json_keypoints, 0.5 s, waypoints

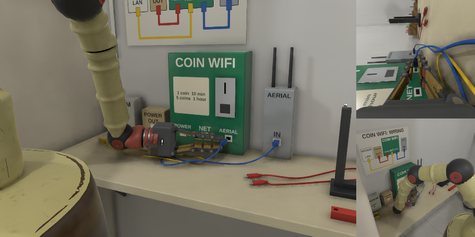R 621 -226 51, 14 -99 -5, -1 5 -100, 12. Camera -227 -362 350, 93 27 -25, 27 -96 -3
{"arm": {"points": [604.3, -107.1, 57.8, 621.1, -226.6, 67.4, 620.6, -224.9, 35.3]}}

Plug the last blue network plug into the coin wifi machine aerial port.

{"arm": {"points": [615.3, -110.1, 57.3, 632.1, -229.3, 61.7, 631.7, -228.4, 41.6]}}
